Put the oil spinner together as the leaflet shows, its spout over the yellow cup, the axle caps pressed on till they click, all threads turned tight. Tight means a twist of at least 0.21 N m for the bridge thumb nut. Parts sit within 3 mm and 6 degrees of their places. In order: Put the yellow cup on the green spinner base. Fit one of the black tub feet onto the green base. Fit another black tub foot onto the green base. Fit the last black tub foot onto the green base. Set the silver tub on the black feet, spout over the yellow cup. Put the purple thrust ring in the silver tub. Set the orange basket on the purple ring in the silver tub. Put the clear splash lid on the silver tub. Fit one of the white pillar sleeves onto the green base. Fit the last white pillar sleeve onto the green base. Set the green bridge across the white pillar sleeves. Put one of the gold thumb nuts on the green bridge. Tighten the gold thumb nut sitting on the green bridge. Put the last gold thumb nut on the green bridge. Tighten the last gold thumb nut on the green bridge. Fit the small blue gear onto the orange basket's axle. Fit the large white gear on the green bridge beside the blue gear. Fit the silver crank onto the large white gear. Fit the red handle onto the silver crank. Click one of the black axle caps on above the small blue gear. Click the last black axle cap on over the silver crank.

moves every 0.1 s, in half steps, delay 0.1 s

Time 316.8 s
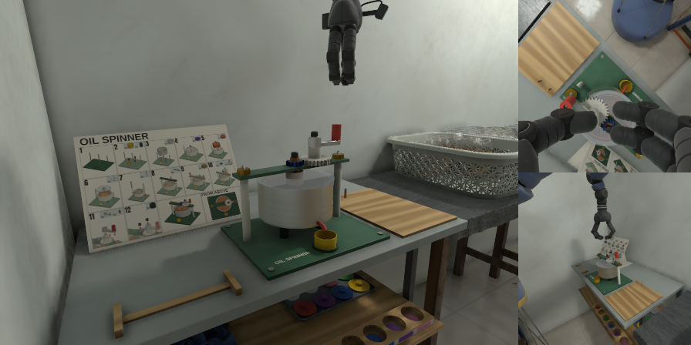C515 R545495421500600495461496408015t500480659i515518660m485518660e645380460

hold
hold
hold
hold
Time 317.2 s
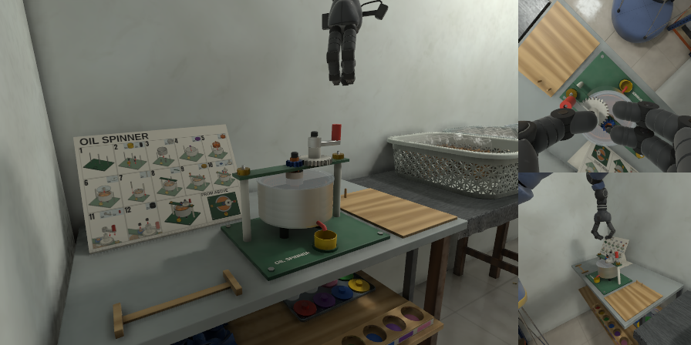C515 R545495421500600495461496408015t500480659i515518660m485518660e645380460

done
